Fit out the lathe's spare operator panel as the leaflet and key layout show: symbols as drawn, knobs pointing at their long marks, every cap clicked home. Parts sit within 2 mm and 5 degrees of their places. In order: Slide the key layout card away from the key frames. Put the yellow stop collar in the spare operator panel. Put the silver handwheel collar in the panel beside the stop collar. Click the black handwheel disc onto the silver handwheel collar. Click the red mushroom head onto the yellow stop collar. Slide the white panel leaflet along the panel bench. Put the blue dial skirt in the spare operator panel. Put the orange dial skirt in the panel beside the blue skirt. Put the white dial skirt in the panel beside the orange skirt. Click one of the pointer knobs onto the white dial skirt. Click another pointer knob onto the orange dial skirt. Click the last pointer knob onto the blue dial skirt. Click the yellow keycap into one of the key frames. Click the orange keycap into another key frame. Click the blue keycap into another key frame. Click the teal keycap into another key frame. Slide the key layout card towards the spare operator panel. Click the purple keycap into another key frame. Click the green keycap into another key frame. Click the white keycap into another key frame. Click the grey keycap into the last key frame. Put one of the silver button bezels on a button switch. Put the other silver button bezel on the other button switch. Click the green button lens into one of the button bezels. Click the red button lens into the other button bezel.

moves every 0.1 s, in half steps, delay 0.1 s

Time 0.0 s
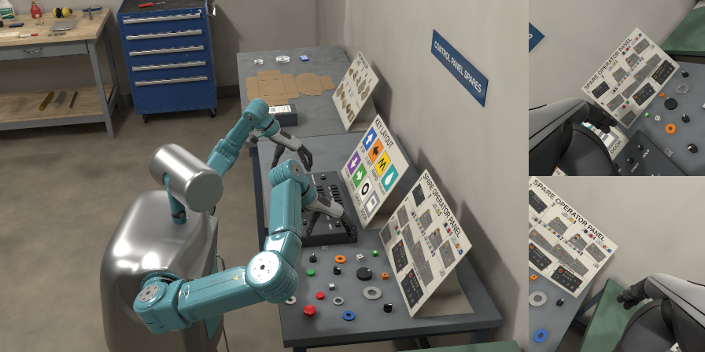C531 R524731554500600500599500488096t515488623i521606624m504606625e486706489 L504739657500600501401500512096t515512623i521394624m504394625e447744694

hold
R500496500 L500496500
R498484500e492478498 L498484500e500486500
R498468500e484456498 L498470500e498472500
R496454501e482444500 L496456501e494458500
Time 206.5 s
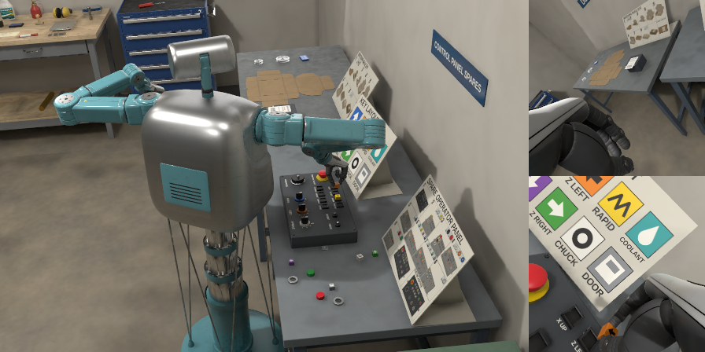C531 R550794716500600500596500527006t515531624i516560625m506545563e570713659 L376741791499600500456500410008t515465625i524442625m506441626e312702721

R494530507500536500500
R497520503500522500500
R500508500500508500500
hold
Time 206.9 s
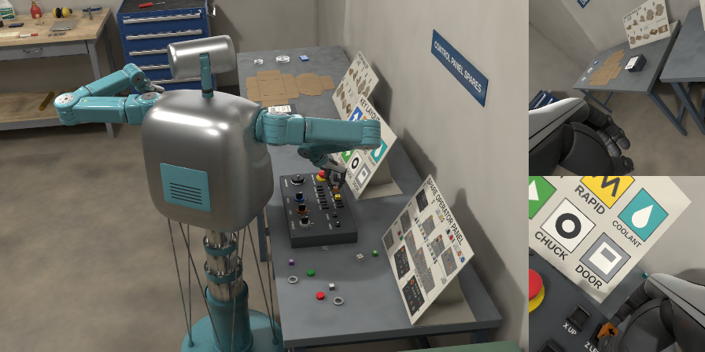C531 R549799717500600500600500506006t516531624i516560625m506545563e568718668 L376741791499600500456500410008t515465625i524442625m506441626e312703721

hold
hold
R500500500500498500500
R500500498500496500500
R500504498
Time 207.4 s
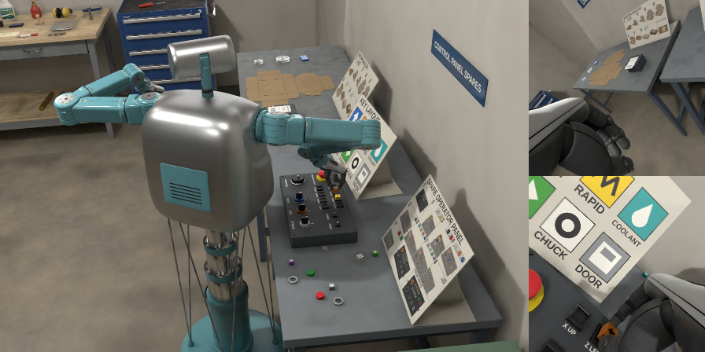C531 R549799717500600500600500507006t516531624i516560625m506545563e568718668 L376741791499600500456500410008t515465625i524442625m506441626e312702721

R500510500
R500514500
R500512500
R500510500
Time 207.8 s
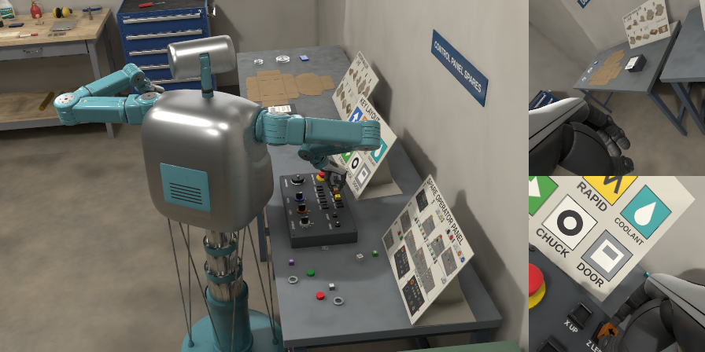C531 R549801716500600500600500508006t516531624i516560625m506545563e568719668 L376741791499600500456500410008t515465625i524442625m506441626e312703721

R500510500
hold
hold
R500502500t500506499i501494499
R500500500t500502500i500498500
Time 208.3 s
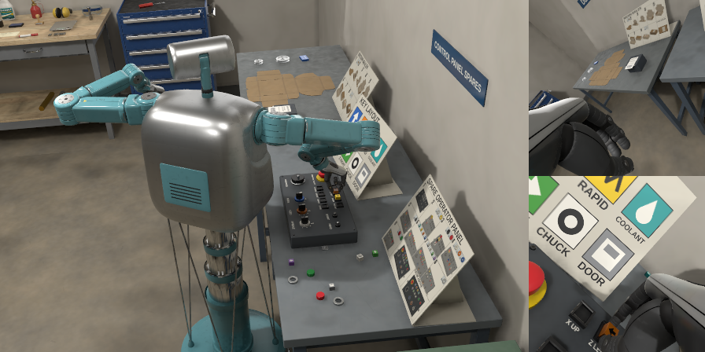C531 R549802716500600500600500508006t516532624i516560625m506545563e568720668 L376741790500600500456500410008t515465625i524442625m506441626e312702721

R500500500t500499500i500501500
R500498500t500499500
R500484500t500498500i500502500e502486500
R505470497500502500500t501498500i500502500
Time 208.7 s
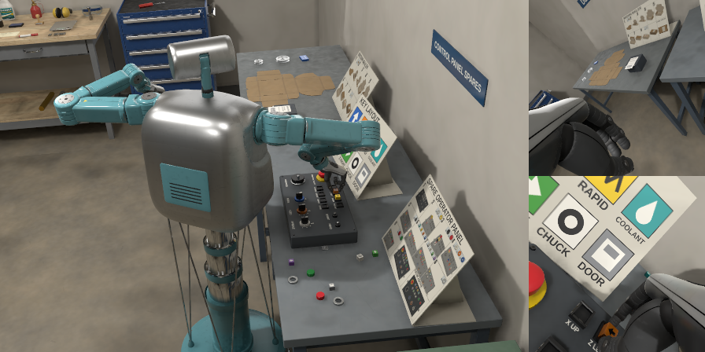C531 R549801716500600500600500508008t516530624i515562626m506545563e568720668 L376741791499600500456500410008t515465625i524442625m506441626e312703721

R524468487500514500500t500496500i499505500m500500502
R546476474500526500500t500497500m500498504
R571486462500534500500i500503500m500499507
R590494454500536500500m500500504
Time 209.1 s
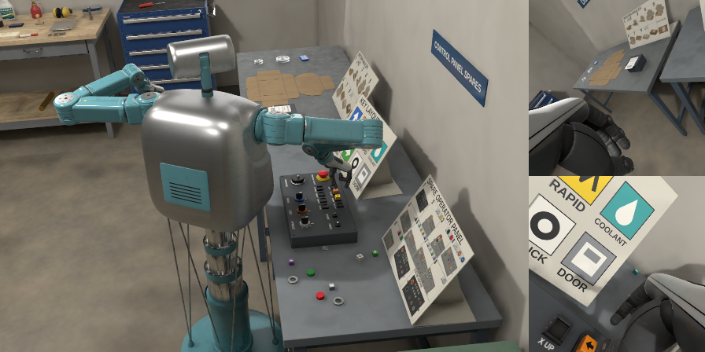C531 R556796713500600500600500495013t516527625i515566626m506543566e569715664 L376741791500600500456500410008t515465625i524442625m506441626e312702721

R598502452500536500500m500500503
R602506453498532500500m500500502
R604510454498528500500m500500502e499484461
R604514456500526500500m500500502
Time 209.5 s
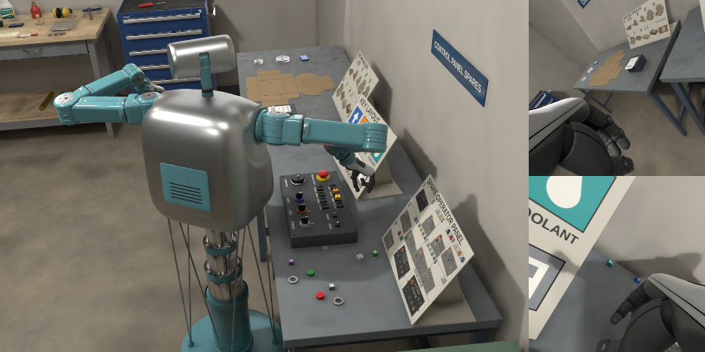C531 R576796703500600499596500471014t516526624i515567626m506543570e569712651 L376741790500600500456500410008t515465625i524442625m506441626e312702721

R603518458500522498500m500500502
R601520457500516498500m500500502
R601522457500510498500m500500502
R602522455
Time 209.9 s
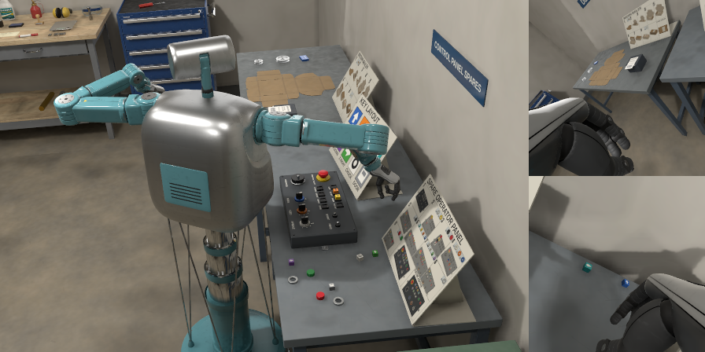C531 R598800694500600499591500458014t516526624i515567626m506543572e569711646 L376741790499600500456500410008t515465625i524442625m506441626e312702721

R602522455500498500500m500501502
R600522455500492500500
R598522452500484498500e500502502
R595520451500480498500
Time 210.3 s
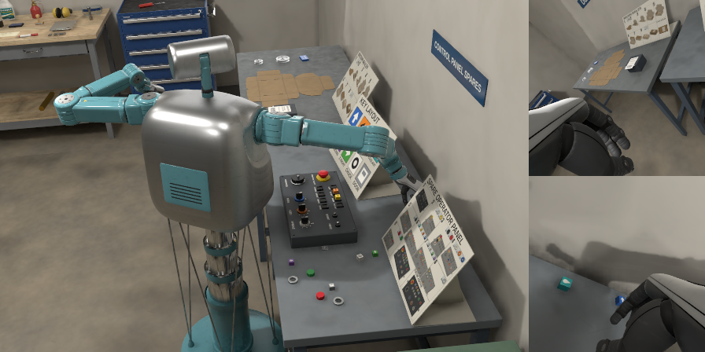C531 R619805685499600499591501460014t516526624i515567626m506544574e569712644 L376741791500600500456500410008t515465625i524442625m506441626e312702721

R584514453500478498500
R571512456500478500500
R557508463500480500500
R544504472500484498500
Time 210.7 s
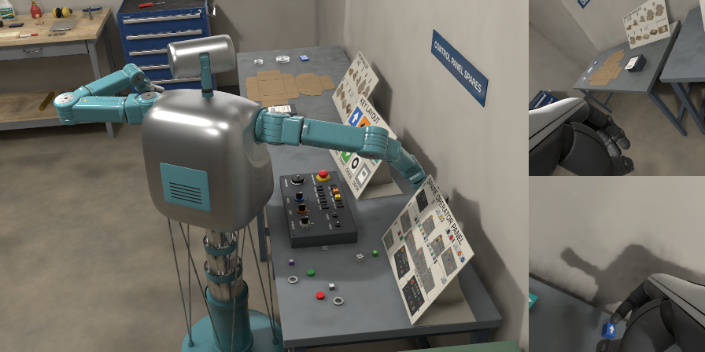C531 R636808675499600499597501474014t516526624i515567626m506544575e568713645 L376741790500600500456500410008t515465625i524442625m506441626e312702721

R525502483
hold
R500500500
hold
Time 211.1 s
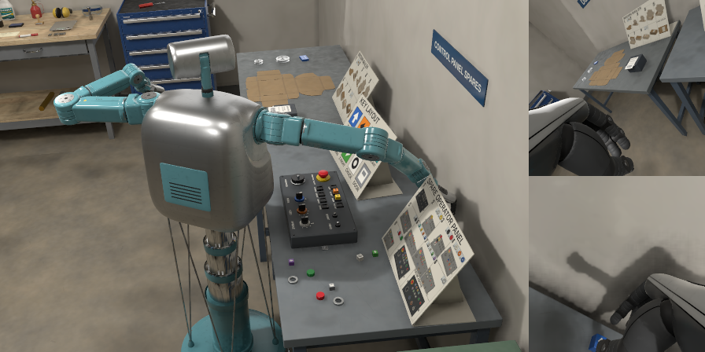C531 R640808672500600500598500479014t516526624i515567626m506544575e568715646 L376741790499600500456500410008t515465625i524442625m506441626e312702721

hold
R497512495500496500500
R494524490500492500500
R496530491
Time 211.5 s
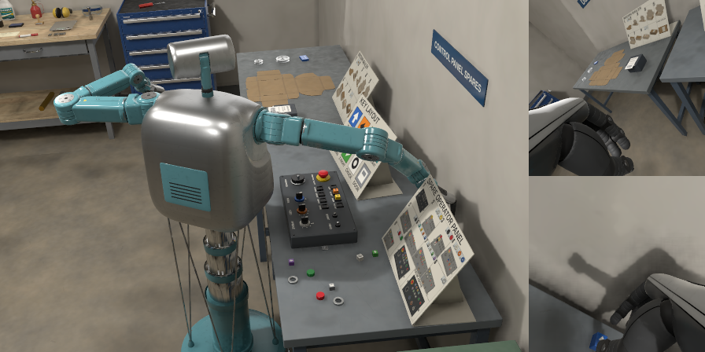C531 R640810671500600500598500481014t516526624i515567626m506544575e568715646 L376741791499600500456500410008t515465625i524442625m506441626e312702721

R499528496
R500524500
R500518502
R500508500502500500500
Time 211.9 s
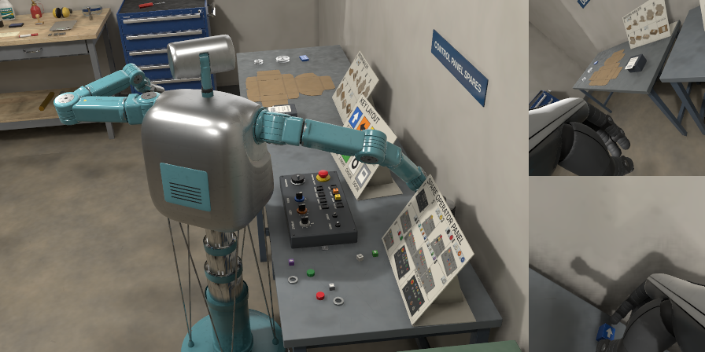C531 R640815671500600499598500482014t516526624i515567626m506544575e568718648 L376741791499600500456500410008t515465625i524442625m506441626e312702721

hold
hold
hold
Rt500503500i500496500
Rt499505500i500493500
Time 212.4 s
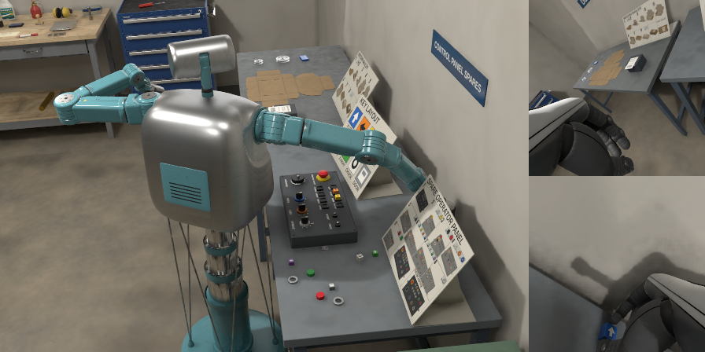C531 R640816671500600500598500483014t516526624i515567626m506544575e568719648 L376741791499600500456500410008t515465625i524442625m506441626e312702721

Rt499505500
Rt500505500i501493500
Rt500501499i500497499
Rt501505499i501493498m500500498
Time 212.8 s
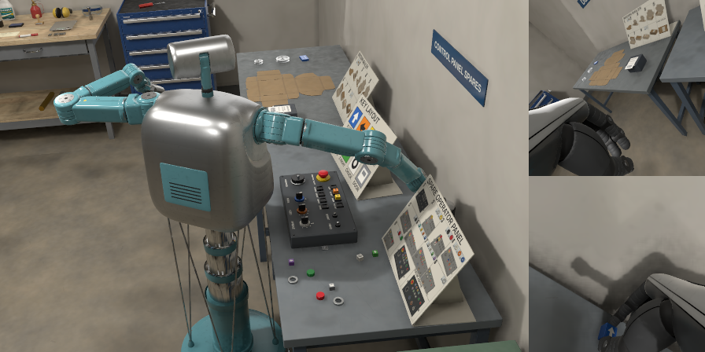C531 R640816671500600500598500483007t515530625i516561627m506544575e568719648 L376741791499600500456500410008t515465625i524442625m506441626e312702721

R500498500t501508498i501491497m500500497
R500486500t501509498m500500497
R498472501t500510497i501491497m500500497
R486464507500498500500m500500497
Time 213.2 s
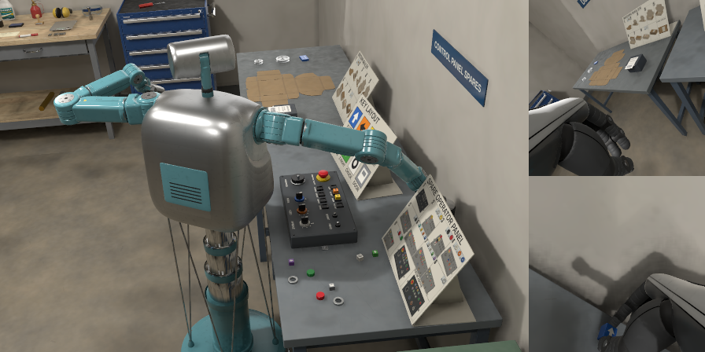C531 R640814671500600500598500483006t515531625i516560626m506544572e568718648 L376741791499600500456500410008t515465625i524442625m506441626e312702721

R473462516t500509498m500500497
R463466524500498500500m500500497
R455470530500498500500
R447474532m500500497
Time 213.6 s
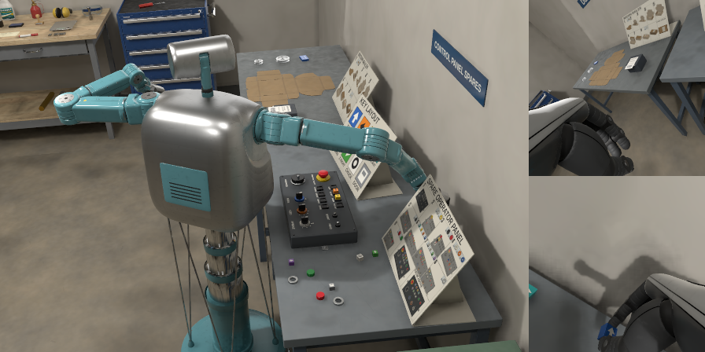C531 R634807674500600500599500484006t515531625i516559626m506544568e568712641 L376741790499600500456500410008t515465625i524442625m506441626e312702721

R441476537500498502500
R435478539500496502500m500500497
R429480546
R420482550500498500500m500500497
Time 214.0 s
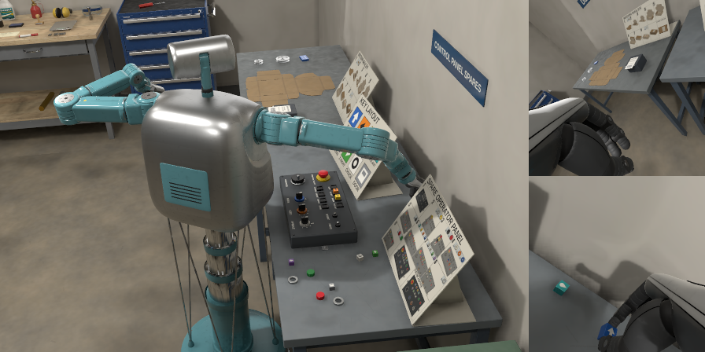C531 R621801682500600500599500486006t515531625i516559626m507544565e567709636 L376741790499600500456500410008t515465625i524442625m506441626e312702721

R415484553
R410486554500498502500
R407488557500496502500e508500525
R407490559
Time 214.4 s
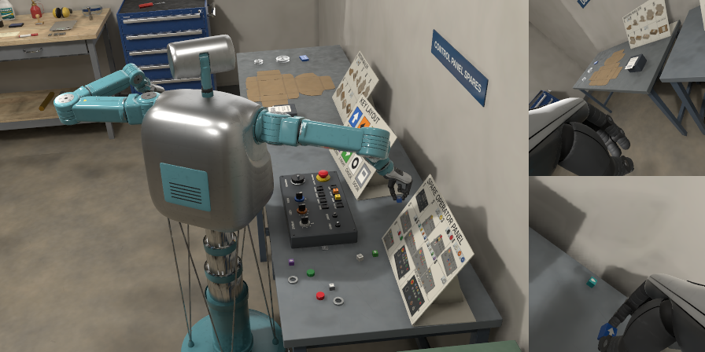C531 R603798693500600500599500487006t515531625i516559626m507544563e567709636 L376741790499600500456500410008t515465625i524442625m506441626e312702721

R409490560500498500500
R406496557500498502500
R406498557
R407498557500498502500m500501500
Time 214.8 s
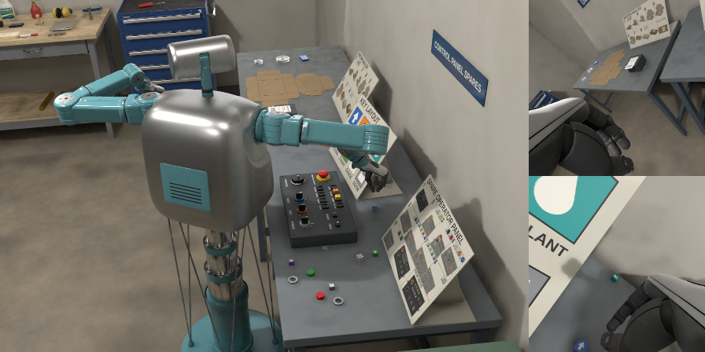C531 R583796705500600500599500489000t515538623i517552623m507544562e569710645 L376741790499600500456500410008t515465625i524442625m506441626e312702721

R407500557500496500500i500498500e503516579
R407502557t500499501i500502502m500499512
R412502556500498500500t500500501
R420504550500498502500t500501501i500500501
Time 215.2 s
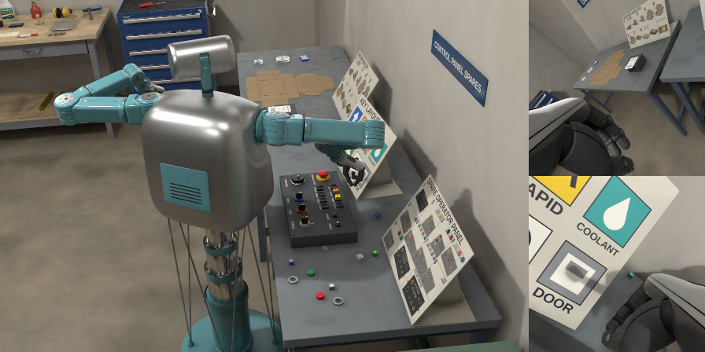C531 R564796717501600500600499491000t515538623i517553625m507543569e569714660 L376741791499600500456500410008t515465625i524442625m506441626e312702721

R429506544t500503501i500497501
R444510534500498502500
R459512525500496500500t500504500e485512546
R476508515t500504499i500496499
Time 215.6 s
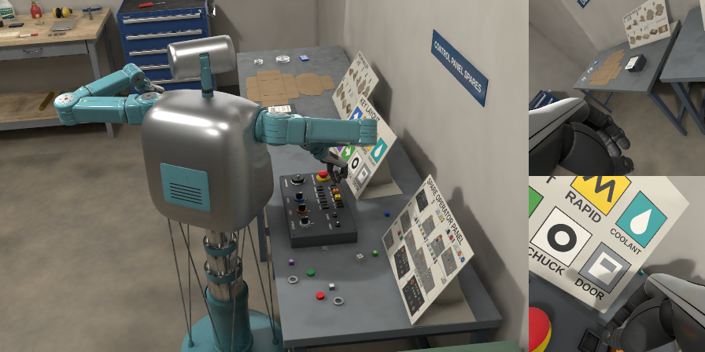C531 R550798725500600500600500492000t515539625i517552626m507544574e566720675 L376741791499600500456500410008t515465625i524442625m506441626e312702721

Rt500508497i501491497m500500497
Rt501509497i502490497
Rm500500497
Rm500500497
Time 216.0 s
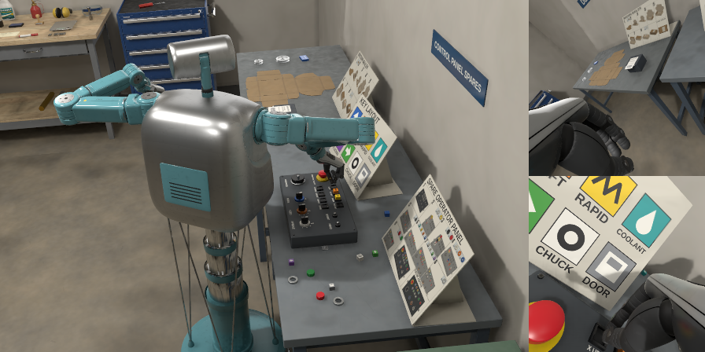C531 R548798727500600500600500493000t515541624i517551626m507544572e565720678 L376741790499600500456500410008t515465625i524442625m506441626e312702721

R500488500t501506498i501494498
R502468500t500498499i499504500m500500501
R507454496498500500500t500489500i498513501m500500504
R517456488498498501500t500487500i498517500m500500505
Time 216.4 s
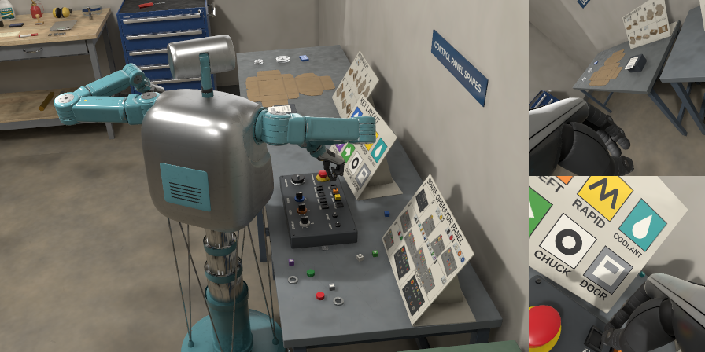C531 R548794727500600500600500493000t515538624i517551626m507544570e566719678 L376741791499600500456500410008t515465625i524442625m506441626e312702721

R535466476500496502500
R559480461500494500500
R577498449500494500500
R587514441500494500500
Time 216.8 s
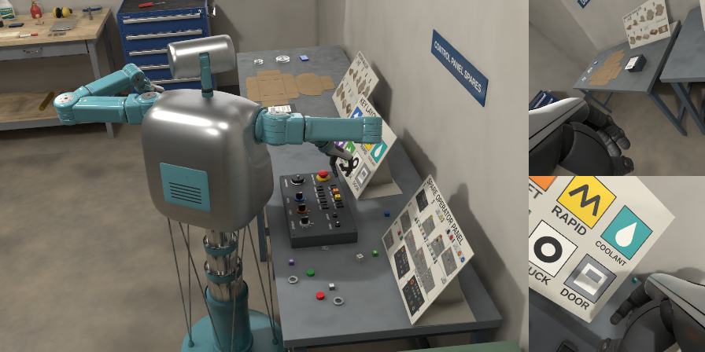C531 R558788721500600500600500497013t515527624i515567625m507544575e569714667 L376741791500600500456500410008t515465625i524442625m506441626e312702721

R589528440500494500500
R589538440500494500500
R586542443500494498500
R584546445500494498500
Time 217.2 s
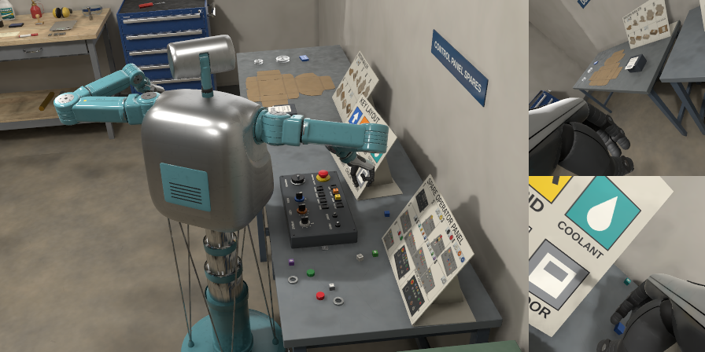C531 R576794708499600499600501501014t515526624i515567625m507544575e569711649 L376741790500600500456500410008t515465625i524442625m506441626e312702721

R577548449
R569546453500496500500
R555540462500496500500
R540536473500496500500
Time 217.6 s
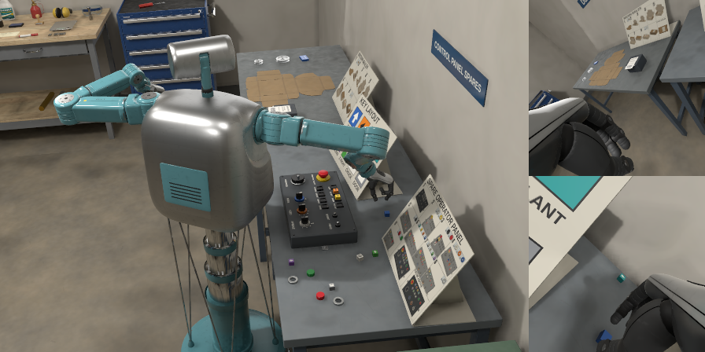C531 R591804698499600499600501504014t515526625i515567625m507544575e568711640 L376741790500600500456500410008t515465625i524442625m506441626e312702721

R525526483e501502504
Re501496502
R502502500
hold
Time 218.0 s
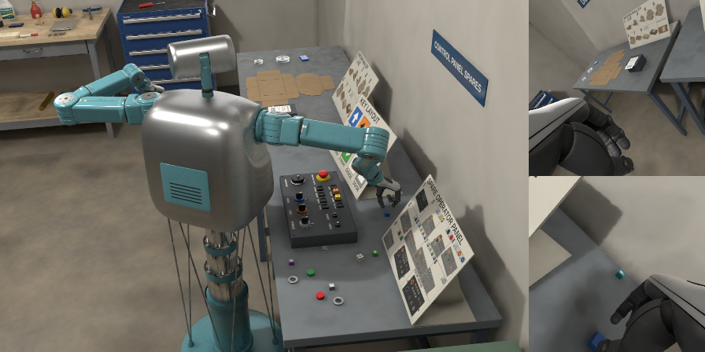C531 R596808695499600499600501506014t515526625i515567625m507544575e568711640 L376741791499600500456500410008t515465625i524442625m506441626e312702721

hold
R499512496502504499500
R498522493502508499500
R498528493
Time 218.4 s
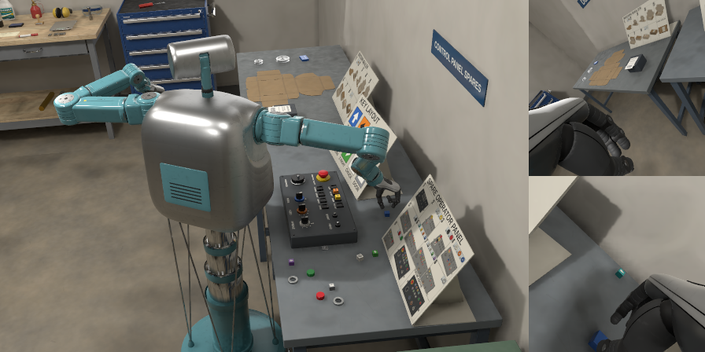C531 R596810695500600500600500504014t515526625i515567625m507544575e568711640 L376741790499600500456500410008t515465625i524442625m506441626e312702721

R499528498
R500522502
R500516500
R500508500
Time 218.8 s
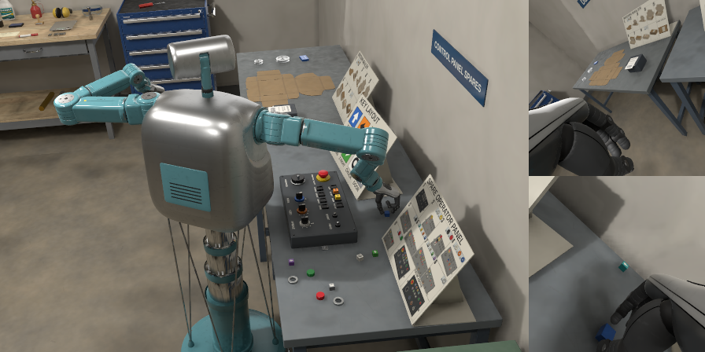C531 R595815694500600500600500502014t515526625i515567625m507544575e568714643 L376741791499600500456500410008t515465625i524442625m506441626e312702721

hold
hold
Rt500504500i500497500
Rt500506500i500495500
Rt500506500
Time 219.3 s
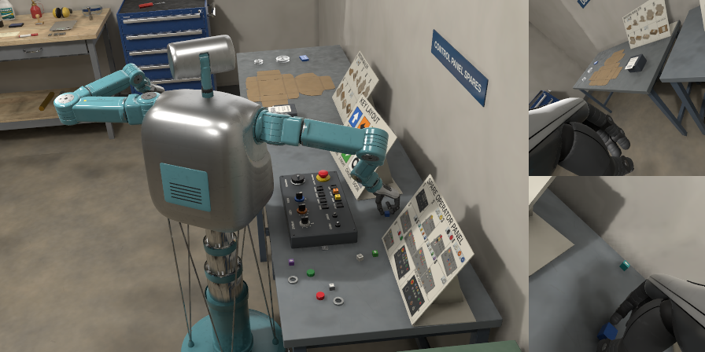C531 R595816694500600500600500502012t515528625i515566625m507544575e568714644 L376741791499600500456500410008t515465625i524442625m506441626e312702721

Rt500505500i500495500
Rt500505500i500495500
Rt500502499i500497499
Rt501506498i501494498m500500497
Rt501508497i501493497
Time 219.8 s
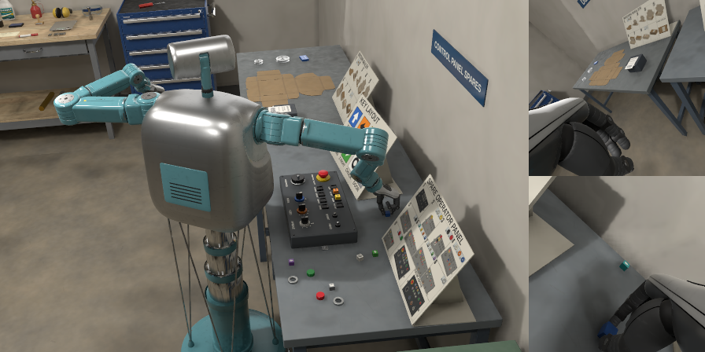C531 R595816694500600500600500502006t515532625i515562626m507544575e568714644 L376741791499600500456500410008t515465625i524442625m506441626e312702721

R500498500t501509498i501492498m500500497
R498484500m500500497
R497468503500502500500m500500497
R486456515500508500500m500500497
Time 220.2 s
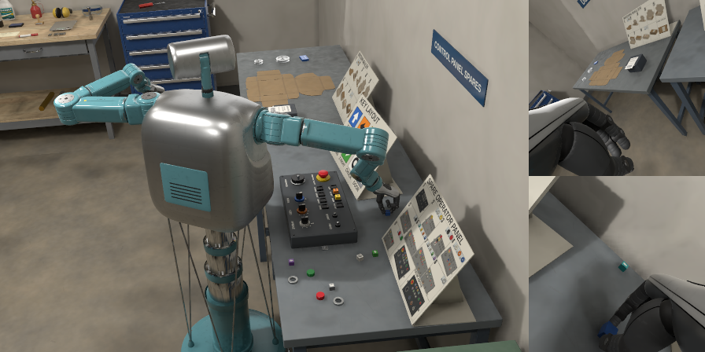C531 R595814694500600500600500502005t515533625i515562626m507544570e568714643 L376741791499600500456500410008t515465625i524442625m506441626e312702721

R472450528500514500500
R455448549500518500500m500500497
R443448562500520500500e509496548
R435448570500520500500m500500497
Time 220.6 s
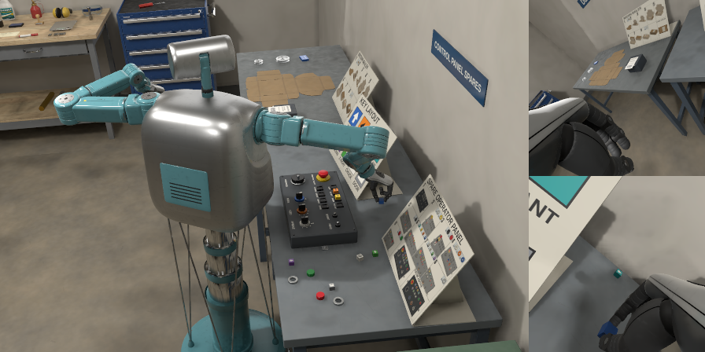C531 R588803702500600501600500491005t515533625i515562626m507544567e568712643 L376741790499600500456500410008t515465625i524442625m506441626e312702721

R432450574498518500500
R428456575498516500500m500500497
R427460577500516500500
R427464577500518502500e490506598
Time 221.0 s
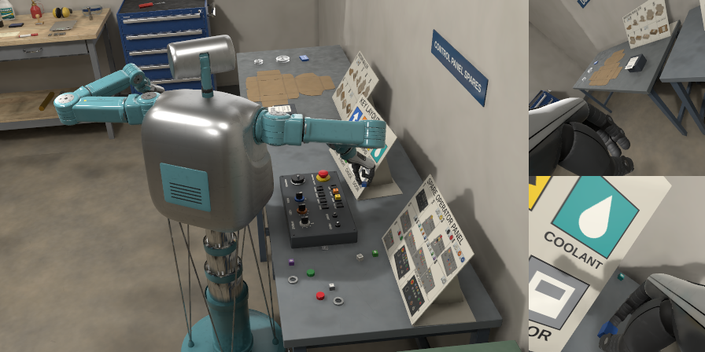C531 R574793717501600501598499479005t515533625i515562626m507544564e570713658 L376741790499600500456500410008t515465625i524442625m506441626e312702721

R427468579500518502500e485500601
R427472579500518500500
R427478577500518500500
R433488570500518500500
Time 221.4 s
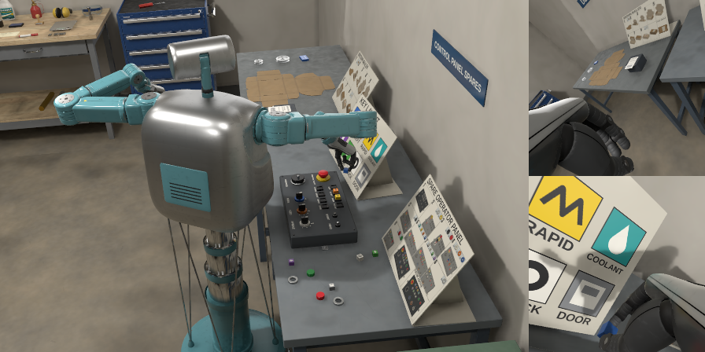C531 R559787733501600501594500466005t515533625i515562626m507544563e566714678 L376741791499600500456500410008t515465625i524442625m506441626e312702721

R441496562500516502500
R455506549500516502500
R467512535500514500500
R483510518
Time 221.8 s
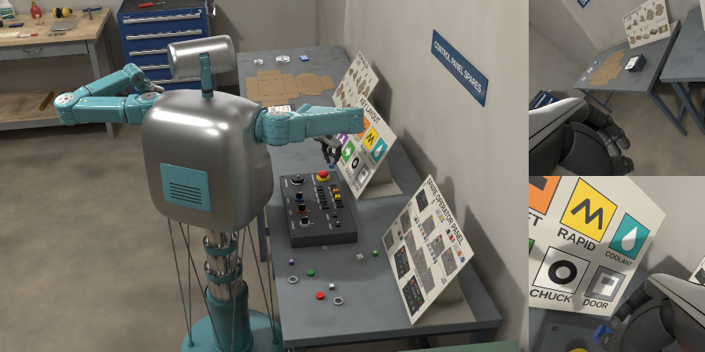C531 R547786745500600500589500455000t516537624i516557624m507544563e559717695 L376741791499600500456500410008t515465625i524442625m506441626e312702721

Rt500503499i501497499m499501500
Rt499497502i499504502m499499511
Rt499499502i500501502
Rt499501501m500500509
